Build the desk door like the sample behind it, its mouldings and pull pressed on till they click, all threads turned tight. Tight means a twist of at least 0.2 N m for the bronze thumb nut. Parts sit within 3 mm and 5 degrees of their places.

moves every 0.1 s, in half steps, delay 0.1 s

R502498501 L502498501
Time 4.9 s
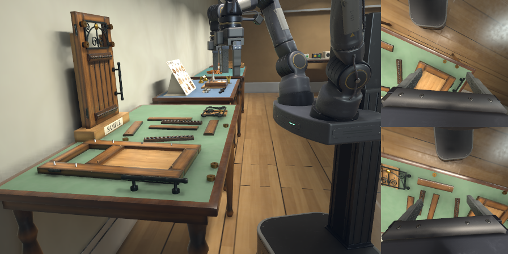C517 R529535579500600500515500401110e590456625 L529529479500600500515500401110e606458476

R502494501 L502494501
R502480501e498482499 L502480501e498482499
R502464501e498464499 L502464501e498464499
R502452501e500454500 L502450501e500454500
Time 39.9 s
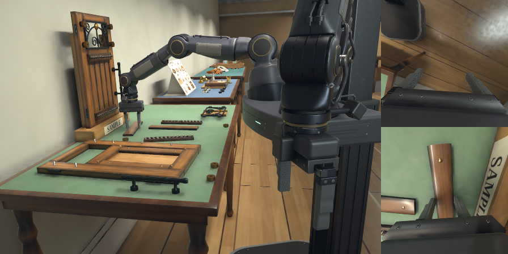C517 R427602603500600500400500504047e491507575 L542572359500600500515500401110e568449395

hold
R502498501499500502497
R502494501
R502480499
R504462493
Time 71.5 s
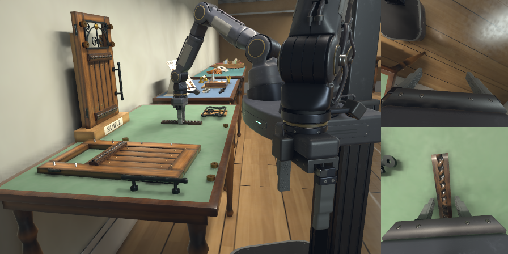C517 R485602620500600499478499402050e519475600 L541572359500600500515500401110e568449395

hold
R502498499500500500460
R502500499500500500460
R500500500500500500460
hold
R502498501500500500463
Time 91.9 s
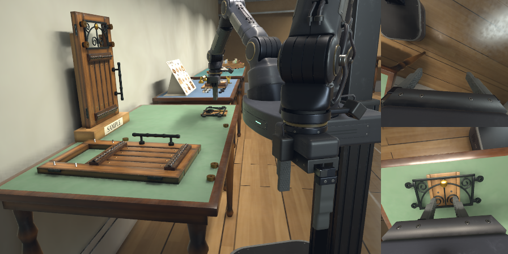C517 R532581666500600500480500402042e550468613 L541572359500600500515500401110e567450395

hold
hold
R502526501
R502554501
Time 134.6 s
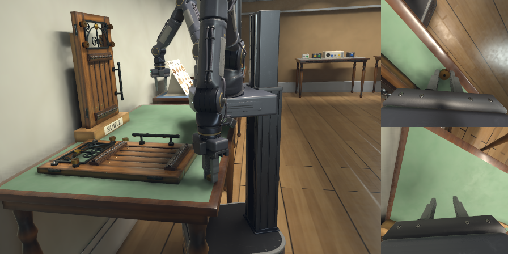C517 R453572709500600500595500531042e497452690 L511602451500600500555500417024e518468471

hold
hold
R503500484500494500500 L502490501
R504504457500484500500 L500474500
R506506431500472500500 L489458509500492500500
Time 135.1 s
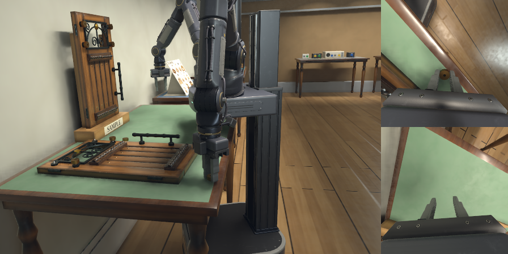C517 R453572708500600500595500532042e497452690 L511601451500600500555500417024e519467471

R506508410500464500500 L469446526500478500500
R505508399500460500500 L446450542500464500500
R506508397500460500500 L427466555500454500500
R506508397499460502500 L419482561500448500500
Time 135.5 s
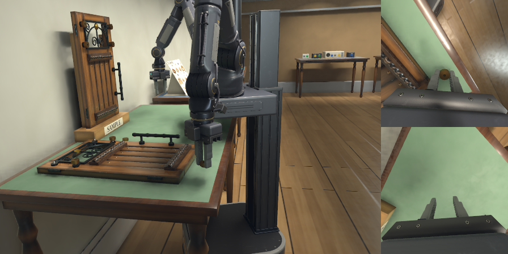C517 R454574690500600500584499554042e495449686 L504591456500600500567500426024e515459479

R504510397498460501500 L416492563500446500500
R502510396498460499500 L414496564499446502500
R498510397500460500500 L413496566499444502500
R494510396500458500500 L413496568502444501500
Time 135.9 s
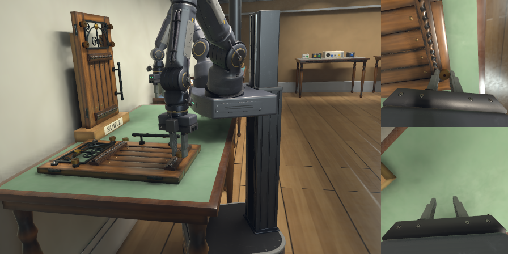C517 R455576667500600500564500577042e489449681 L486589469500600499591499458024e499456490

R491510397498460499500 L415496566502446501500
R485508397498460499500 L413496566500444500500
R481508398500460500500 L413496566500444500500
R476510401499460502500 L416498564499446502500
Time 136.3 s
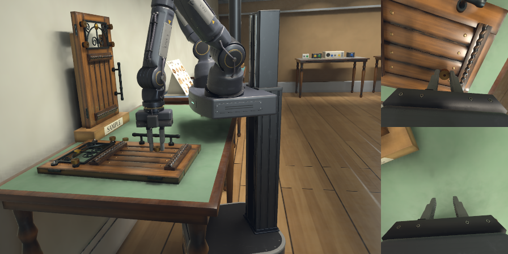C517 R452578645500600500537500593042e477452674 L467588483501600500600499498024e484457506

R473510402498458501500 L416498564499446502500
R471508403498460499500 L416496564500446500500
R465508402500460500500 L413496566500444500500
R462508405500460500500 L414496564499444502500
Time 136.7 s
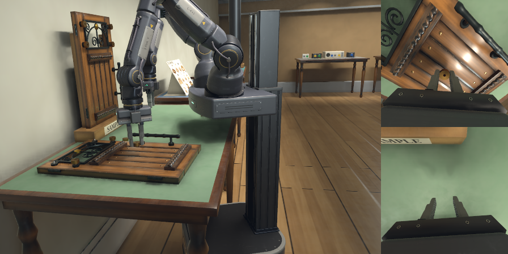C517 R446581623500600500508500600042e463458665 L448588497501600500592499538024e472460524

R461508407498460501500 L416496563499444502500
R461508407498460501500 L418496563500446500500
R459510406500460500500 L416496564500446500500
R465508416500464500500 L413498566500444500500
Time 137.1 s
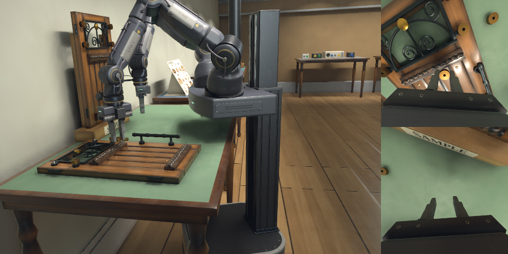C517 R438583603500600500477500597042e452466654 L429587511501600500569500572024e465467543

R473504438499474502500 L416498564501444502500
R485502460498484501500 L416496564501444502500
R494500484 L416496564499444502500
R499500498500498500500 L424496557500450500500
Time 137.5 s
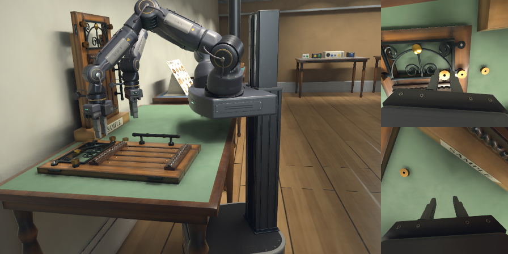C517 R432584588500600500458500591042e446473645 L410587524500600501534499594024e461478557

L443496543500462500500
L465498527499476502500
L486500512499490502500
hold
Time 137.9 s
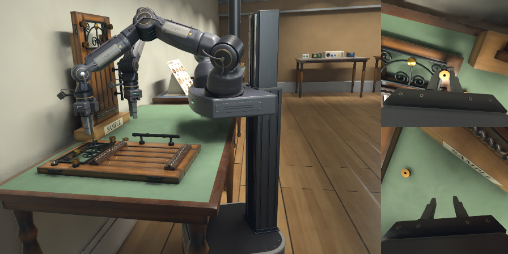C517 R431584588500600500457500590042e446474645 L397587534501600500506500600024e458487562

hold
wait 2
R502498501
L502496499500498500500
hold
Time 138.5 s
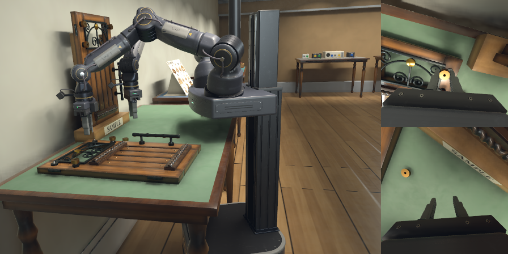C517 R431584588500600500457500590042e446473645 L396587535500600500505500600024e458488562

R502500501 L502498499
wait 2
R502498501 B500501500
B503507500
B507518500
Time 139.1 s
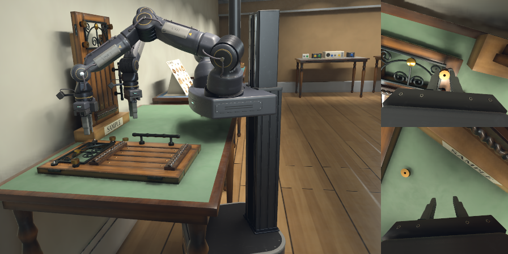C517 R431585588500600500457500590042e446474645 L396587534500600500504500600024e458487562

B512531500
B516543501
B520552501
B522556501
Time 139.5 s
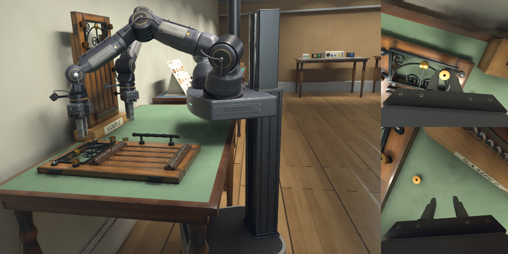C517 R428584576500600500457501590042e443474632 L394587522500600500504500600024e455488549

B523558501
B521555501
B519550500
B517543500
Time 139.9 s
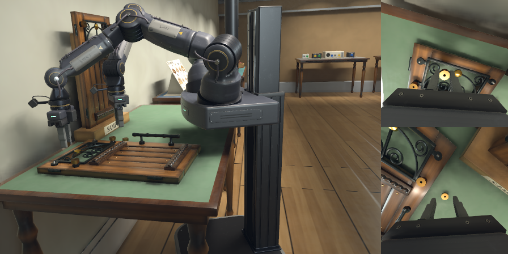C517 R423585549500600500457500590042e438473606 L388587495500600500504500600024e450488523

B513533501
B508520501
hold
hold
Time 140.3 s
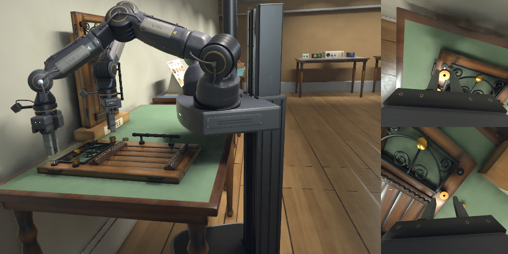C517 R419585533500600500456500590042e434473591 L385587479500600500504500600024e446487508

hold
hold
hold
hold
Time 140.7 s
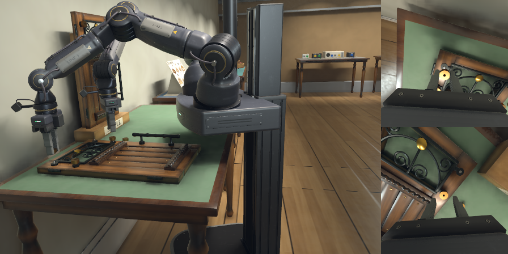C517 R419584534500600500457500590042e434473591 L385587480500600500504500600024e446487508

hold
R502502501 L502500501
R502522501 L502512501
R501542498 L499524502
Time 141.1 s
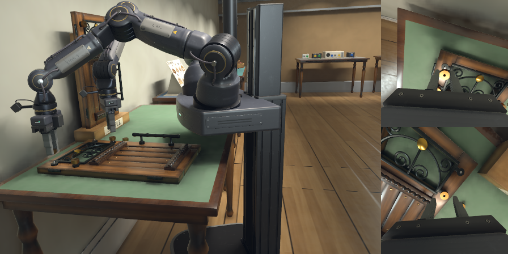C517 R419585534500600500456500590042e434474590 L385587480500600500504500600024e446488508

R501546498 L499528502
R501532498 L500522500
R502516499 L502518501
L502514501
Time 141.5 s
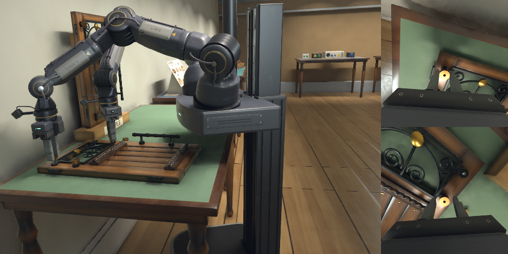C517 R419593534500600500457500590042e431479588 L384592480500600500504500600024e445491507

R502498501
hold
hold
R502498501500500500493
hold
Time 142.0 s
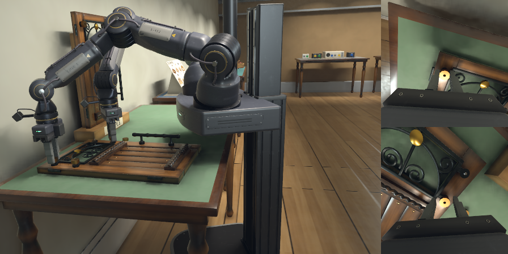C517 R419594534500600500457500590042e431479587 L384594480500600500504500600024e444492507

hold
R500498500500500500493
hold
R502500499500500500493
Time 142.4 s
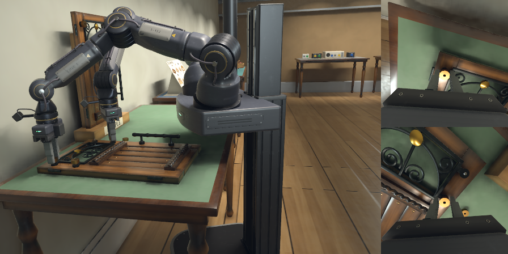C517 R419594534500600500456500590028e431479587 L384594480500600500504500600024e444492507

hold
R502500501500500500493
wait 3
R502502501
R502502501500524500500 L502502501500526500500
R502502501500568500500 L502502501500570500500
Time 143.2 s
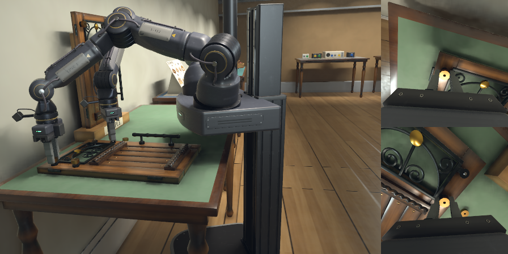C517 R419594534500600500458500591023e431479587 L384594480500600500506500600024e444492507

R502502499500600500500 L502502501502600501500
R502502499500610500500 L502502501502608501500
R502502499502612501500 L502502501500612500500
R502502499502610501500 L502502501500610500500
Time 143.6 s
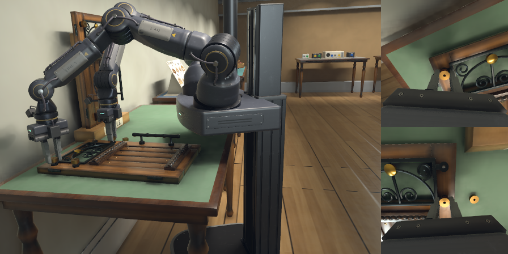C517 R419594534500600500529500596023e433475583 L384594480500600500570500571024e444490503

R502502499500610500500 L502502501502610501500e497494476
R502502499500612500500 L502502501502612501500
R502502499502612501500 L502502501500612500500
R502502499500610500500 L502502501500610500500
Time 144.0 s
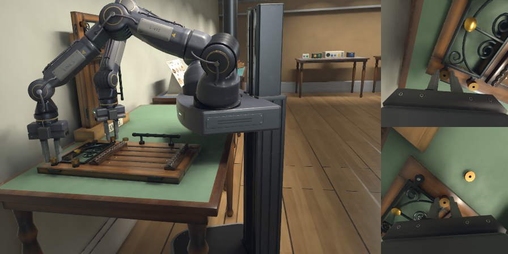C517 R419594534500600500589500545023e436471576 L384594480500600500600500498024e444487498

R502502499500610500500 L504502501500612500500
R501502498500612500500 L504502501501612498500
R501502498500612500500 L504502501501610498500
R501502498502612501500 L504500501500612500500
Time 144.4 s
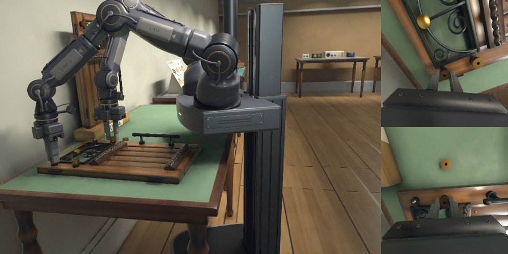C517 R419594534500600500594500467023e440467568 L384594480500600500567500426024e444485491

R501502498502612501500 L504500499500614500500
R501502498500610500500 L504500499501612498500
R501502498500612500500 L504500499501612498500
R501502498500614500500 L504500499500612500500
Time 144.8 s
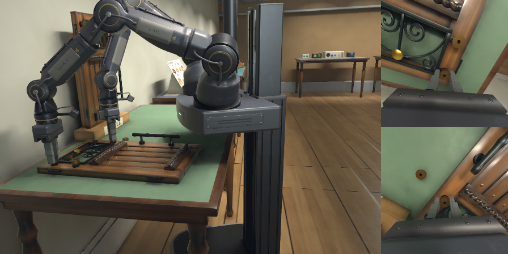C517 R419594534500600500539500408023e444465559 L384594480500600500490500400024e444484484

R500502500500610500500 L502500501500608500500
R500502500502612501500 L502500501500610500500
R500502500502612501500 L502500499500610500500
R500502500502612501500 L502500499500610500500e501508475
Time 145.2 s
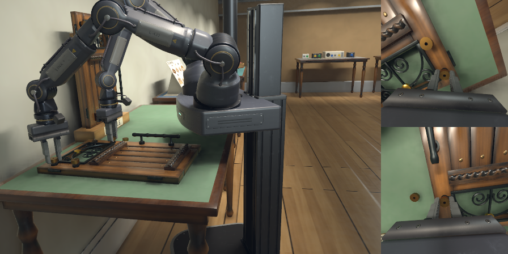C517 R419594534501600500460500408023e448465551 L384594480500600500421500439023e444485476

R500502500502610501500 L502500499500610500500
R500502500502608501500 L502500501500608500500
R500502500502610501500 L502500501500608500500
R502502501502610501500 L502500501500610500500
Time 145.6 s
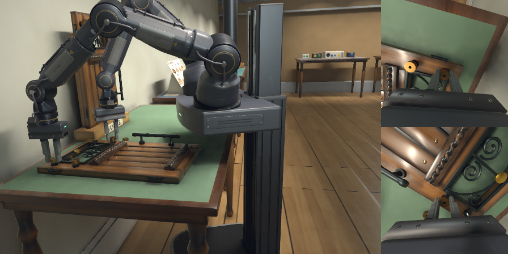C517 R419594534501600500406500466023e453465543 L384594480500600500401500515023e445486471

R502502501502614501500e520514462 L504500501500612500500
R502500501502612501500 L504500501500610500500
R502500501502612501500 L504500501500610500500
R502500501500610500500 L504500501500610500500
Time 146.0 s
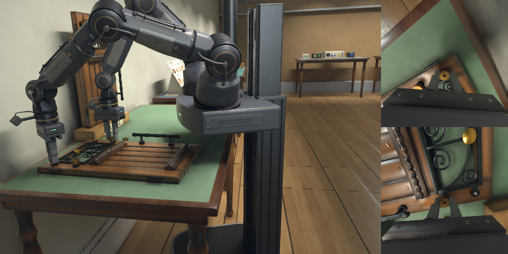C517 R419594534500600500412500547023e458467536 L384594480500600500444500583023e445488465

R502500501500586500500 L504500501500586500500
R502500501502542501500 L504500501500542500500
hold
R502500501500500500500
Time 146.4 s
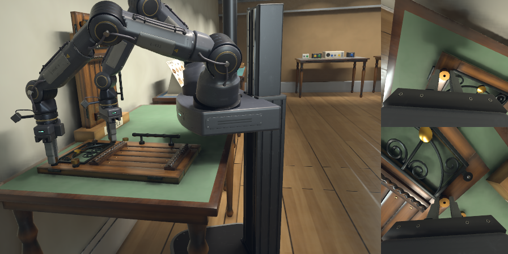C517 R419594534500600500445500583023e462470529 L384594480500600500491500600023e446490461

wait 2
R502500501500498500511 L504500501500498500511
hold
R502500501500500500500
hold
